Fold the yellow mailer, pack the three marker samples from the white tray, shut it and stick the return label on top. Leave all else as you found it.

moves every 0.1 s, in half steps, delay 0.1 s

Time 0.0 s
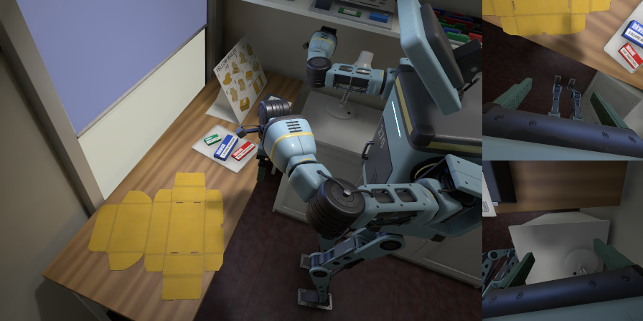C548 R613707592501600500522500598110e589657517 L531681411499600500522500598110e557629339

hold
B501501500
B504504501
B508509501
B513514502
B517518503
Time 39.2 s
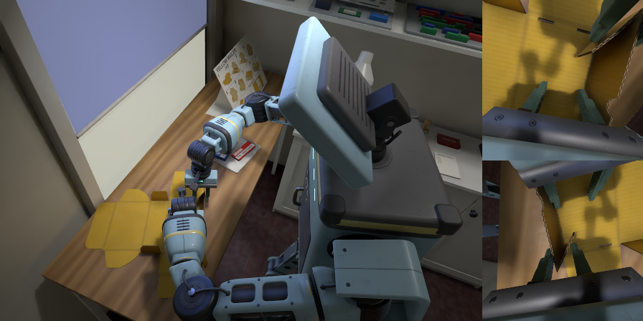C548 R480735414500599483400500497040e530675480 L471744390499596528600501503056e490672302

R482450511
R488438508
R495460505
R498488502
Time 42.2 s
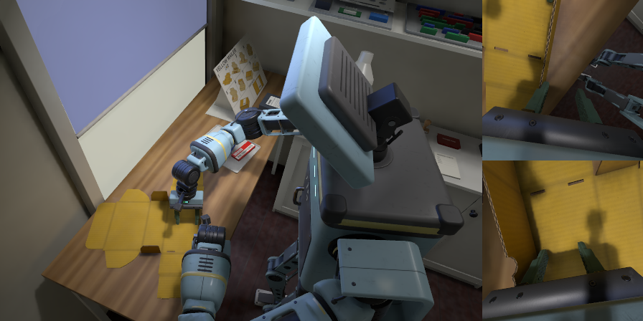C548 R470745395501596472400500498056e522682464 L493735356499598518600500502050e494663271

L452498537
L467498551
L483498556e481498553
L498498553
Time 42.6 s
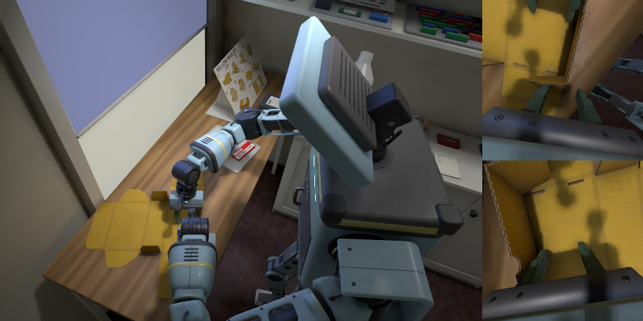C548 R470745395501596472400500498056e522682464 L482735362500598517600500502050e491664278

L506498544500500500480
L508498530
L505500515500500500460
L501502506500500500468
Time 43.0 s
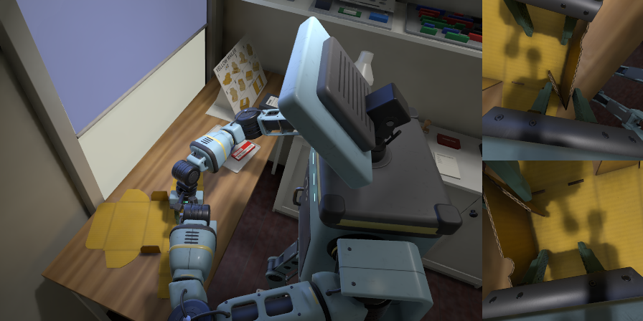C548 R470745395501596472400500498056e522683464 L483734372500599517600500503032e488664287

hold
hold
hold
hold
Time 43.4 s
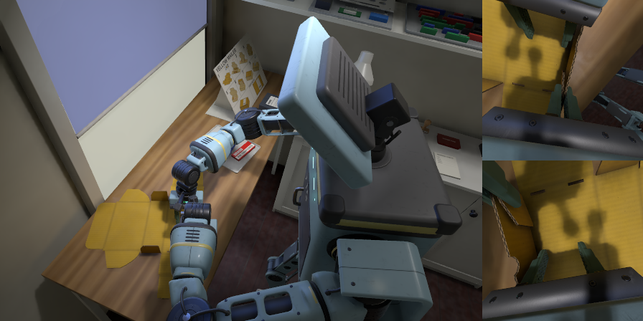C548 R470745395501596472400500498056e522683464 L482735372499599517600501504007e488664288

L504500499500504498519
L496496497
L485488491501502496540
L474478489
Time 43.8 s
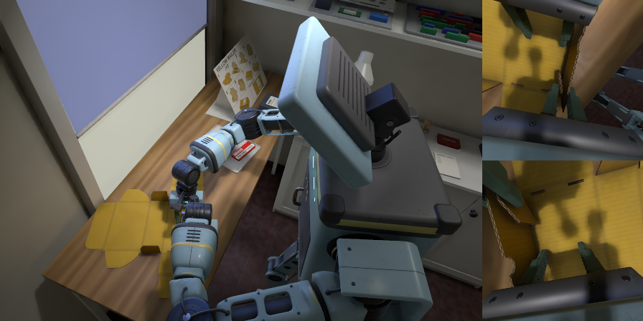C548 R470745395501596472400500498056e522683464 L483734372499599517600501502024e488664288

L474470487
L480450490
L485438493500496500481
L474458495496476497500
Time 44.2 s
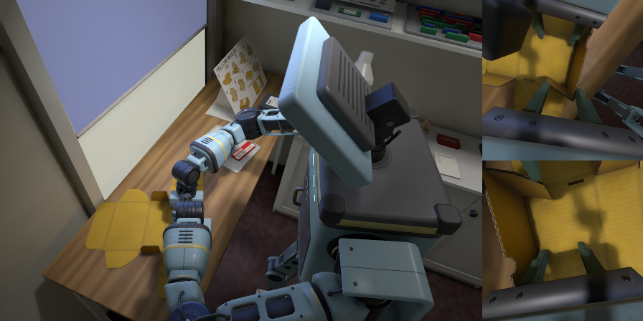C548 R470745395501596472400500498056e522683464 L478729370500599517600500503049e488660285

L458488494493454493500e496486511
L450502494492444490500
L448502494493440493500
L451504492493440493500
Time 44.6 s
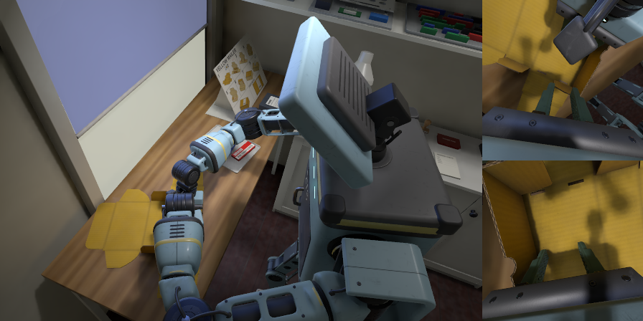C548 R470745395501596472400500498056e522683464 L471721368499599513595496531030e487656286

L450504494491442492500
L450502494491442492500
L448502494491442492500
L449502492491442492500e496494530
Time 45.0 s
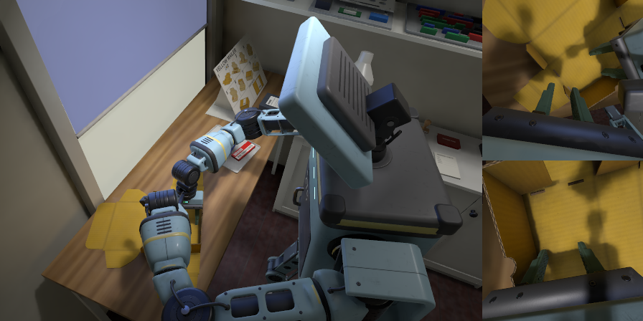C548 R470745395501596472400500498056e522683464 L460722367501600508572494569030e486657291

L450502494493442495500e496494530
L450502494493442495500e498498532
L450504494491442492500e498502538
L449502492491442492500e498500540
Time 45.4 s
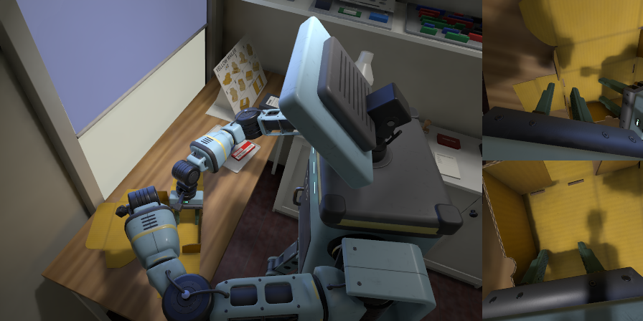C548 R470745395501596472400500498056e522682464 L450722365504600503534496594030e486656298

L452502495493446493500e500500541
L470502496496466497500
L488502500498488500500
hold
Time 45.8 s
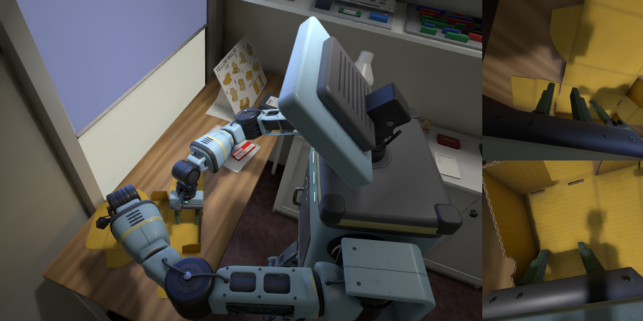C548 R470745395501596472400500498056e522683464 L441722364509600501498500600030e486656306

hold
hold
L498502500
L500514500500500500497
L502538502
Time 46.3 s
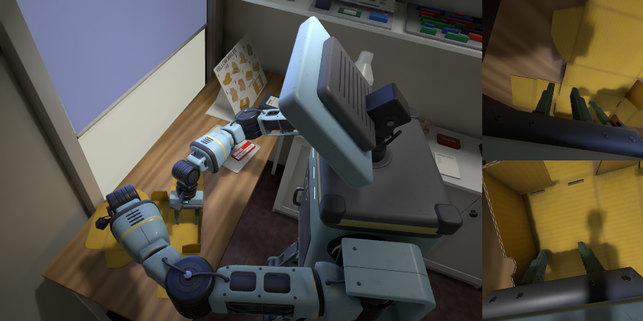C548 R470745395501596472400500498056e522683464 L441722364509600500497500600030e486656306

L501556504500500500497
L500558502
L498544500500500500497
L498522500
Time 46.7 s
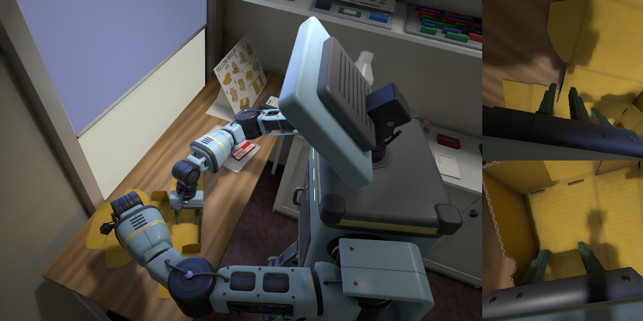C548 R470745395501596472400500498056e522683464 L441732365509600500497500600024e487662308

L498506502500500500497
hold
L498502500500500500497
L498502500
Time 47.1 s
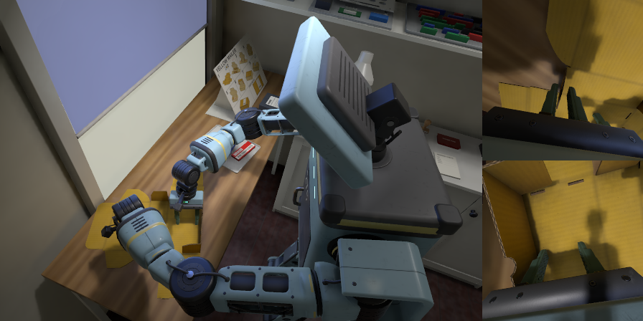C548 R470745395501596472400500498056e522683464 L441734365509600500497500600018e487663309

L498502500500500500497
hold
L498502500500500500497
hold
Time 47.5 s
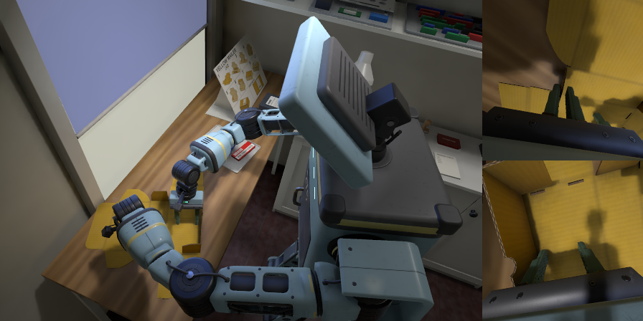C548 R470745395501596472400500498056e522683464 L442734364508600500497500600012e487663308

L498502502500500498497
hold
L498502500500500500497
hold
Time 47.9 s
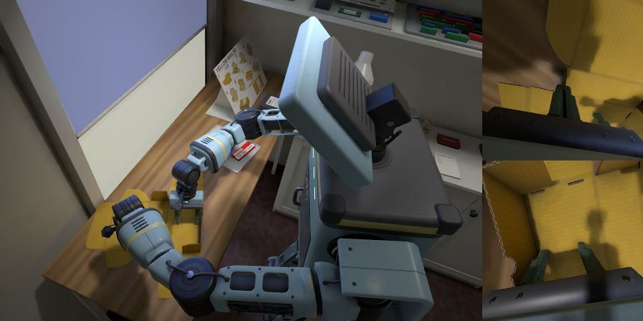C548 R470745395501596472400500498056e522683464 L442734365509600500497500600003e487663309

hold
L498502500500500500507
hold
hold
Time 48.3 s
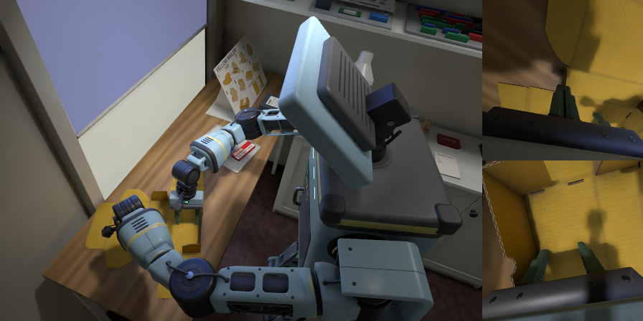C548 R470745395501596472400500498056e522683464 L442734365508600501497499600002e487663308

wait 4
L496504501
hold
hold
L506496501499500504500
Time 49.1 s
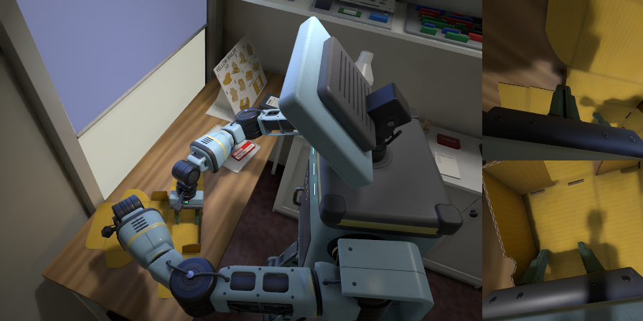C548 R470745395501596472400500498056e522683464 L442734365509600501497500600002e487663309

L516488501500500508500
L526482501500500510500
L533482500500500508500
L534484503499500506500e498482471
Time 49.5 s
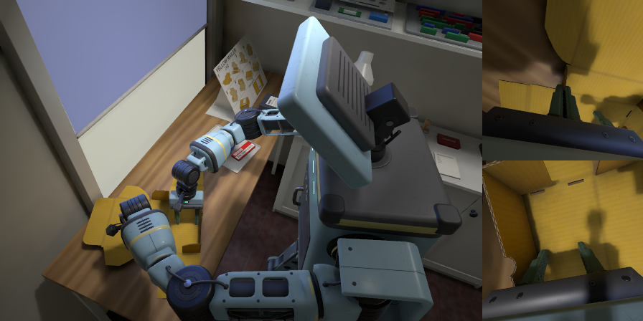C548 R470745395501596472400500497056e522683464 L444733365502600500497500600003e487662303

L534486505499500506500
L536490505501502506500
L536494505501502506500
L538500505501502506500
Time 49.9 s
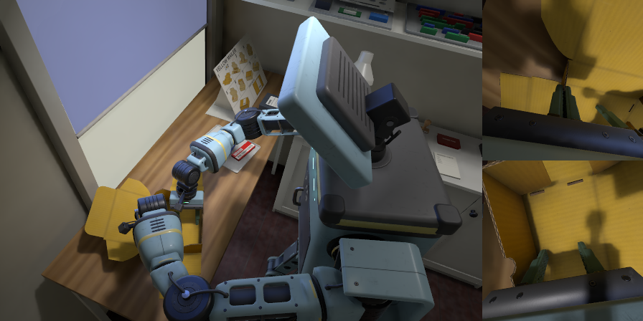C548 R470745394501596472400500496056e522683464 L451731364494600500496500600003e486660296

L538504505501502506500
L538510505499504506500
L538516505499502506500
L536522505499502506500
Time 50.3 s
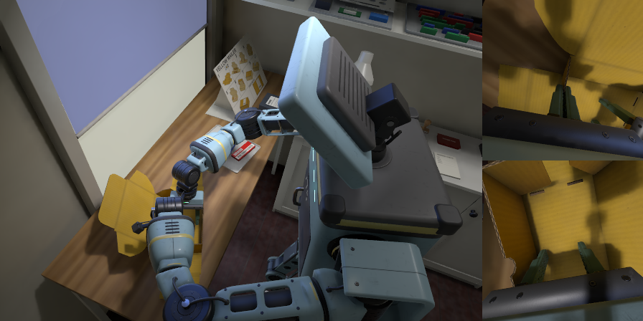C548 R470745394501596472400500496056e522683464 L457731365486599500496500600003e487660293

L532526504499504506500
L528530504499504506500
L524532505499502504500
L516526503500502502500e502508502
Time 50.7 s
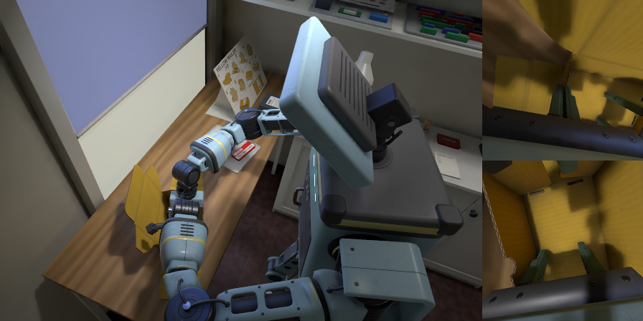C548 R470745394501596472400500496056e522683464 L463735365478597499496500600003e487662292

L505516503500502498507e500500502
hold
L498510502500502498507
hold
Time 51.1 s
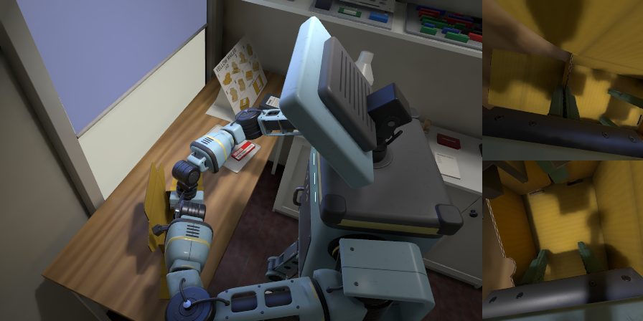C548 R470745394501596472400500496056e522683464 L465737365476597499496500600003e487662292

hold
R501478504502510500500 L496512499500500498490
R501428506502518500500 L496516499
R493390513499524504500 L498518500
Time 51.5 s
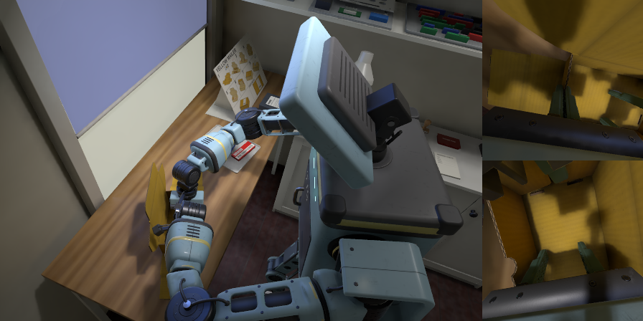C548 R471744395501596473400501499056e522682464 L465737365475597499497500600002e487662292

R496396530500530502500
R492434562500542500500e520466553
R484468593500554500500e538476565 L500516500
R482494611500556502500
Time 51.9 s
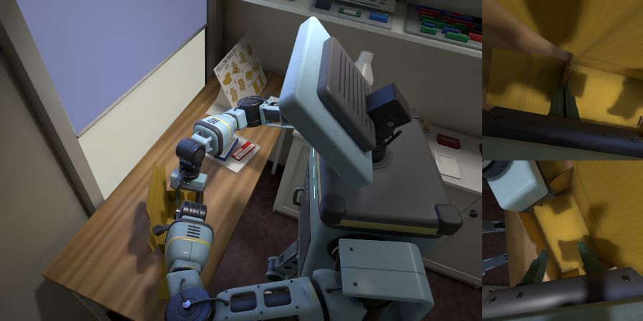C548 R469723402492596474403498523056e524674474 L465737365475597499497500600002e487662292

R481500617500556502500
R483504617500556500500
R481504617500556502500
R481504617500556502500
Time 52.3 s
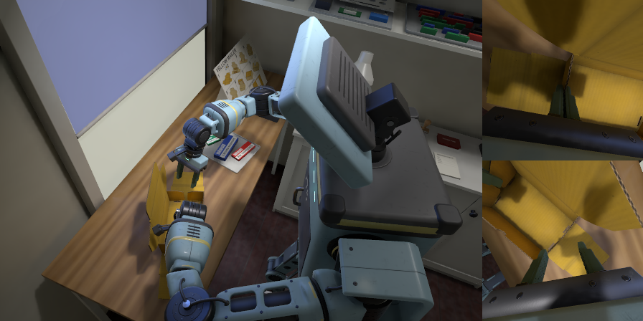C548 R466722427481596480421497561056e535672487 L465737365475597499496500600002e487662292

R483504617500556502500
R481504617500556502500e537484530
R482510613500554500500
R483534597500552500500
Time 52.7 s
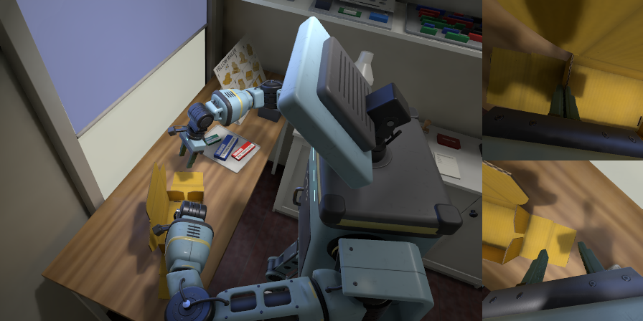C548 R462722452472595490454496589056e545669495 L465737365475597499496500600002e487662292

R488566573500548502500
R492594541500540502500
R497604516500528500500
R498580500502514500500
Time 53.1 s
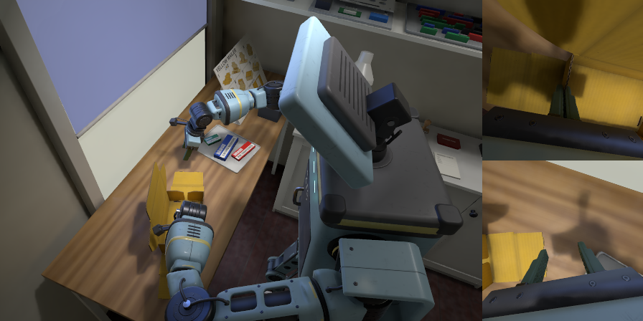C548 R460734468469595500488496599056e548673495 L465737365474597499496500600002e487662292

R498542498
R498524498
R498522500500500500500
R500518500
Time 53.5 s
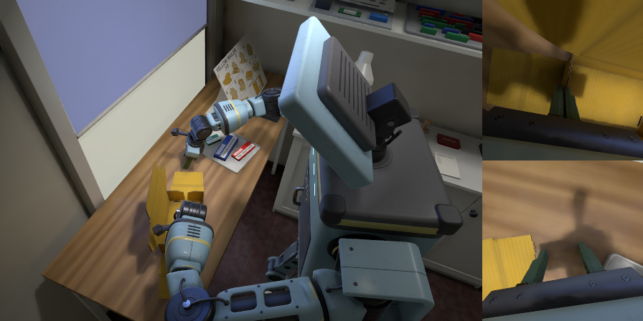C548 R460745469469595503494495600056e547678493 L465737365475597499496500600002e487662292

hold
hold
R502512492
R505506485
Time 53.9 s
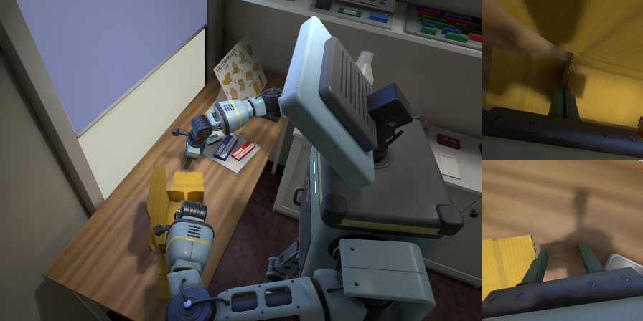C548 R460746469468595502494496600056e548678493 L465738365474597499496500600002e488662293

R505504474
R504504470
R501504476e493498496
hold
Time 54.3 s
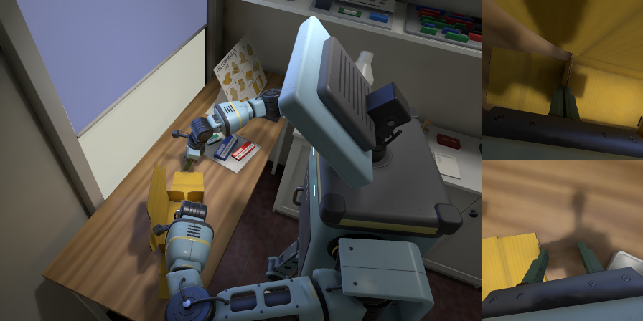C548 R461745465468595503495495600056e547678492 L465738366475597499496500600002e487662292

hold
R500496492498502500500
R500488490
R496476487
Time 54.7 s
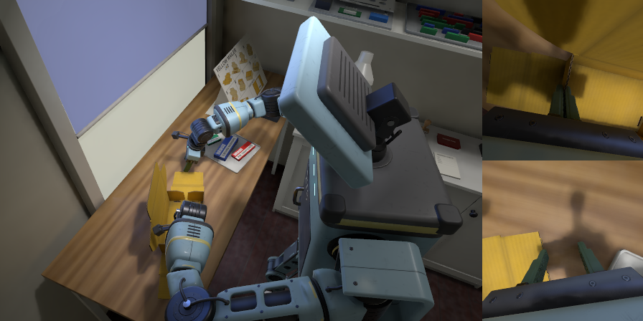C548 R461745465469595504496495600055e547678492 L465738366475597499496500600002e487662292

R497470483
R498466477
R499466473
R498468469
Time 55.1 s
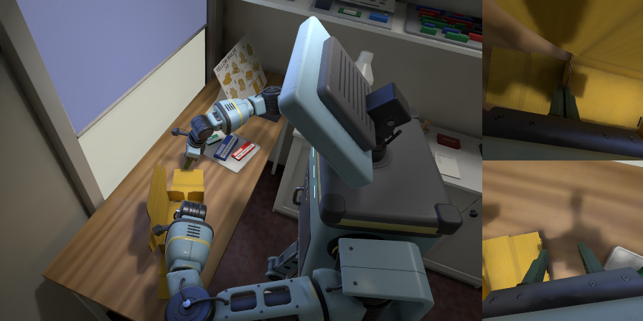C548 R461739463469595504496494600055e547676493 L465738365475597499496500600002e487662292

R499472465
R499476463
R500484461496500499500
R500506459484500499500
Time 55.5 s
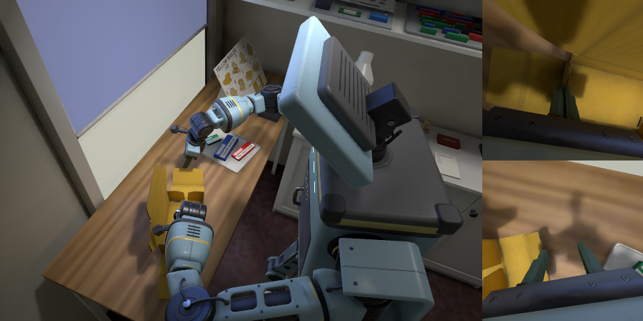C548 R461732458468595504496495600055e545674493 L465738365475597499496500600002e487662292

R500528459472498498500
R500540457468498496500
R503544456473500495500
R502558468491500494500
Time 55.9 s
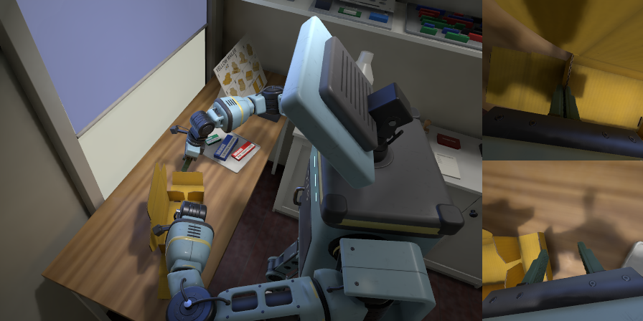C548 R461731451468594487496512599056e546676493 L465738365474597499496500600002e488662293

R494538489510500500500
R497540504528500502500
R500542508538500502500
R498532498528500502500e479506482
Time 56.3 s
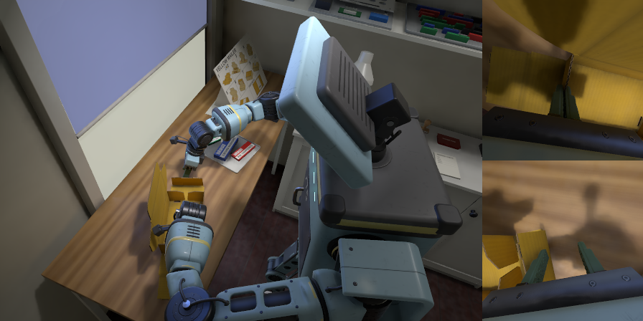C548 R462742447469595491496508600056e544680489 L465738365475597499496500600002e487662292

R499520485
R499512485502498498500
hold
hold
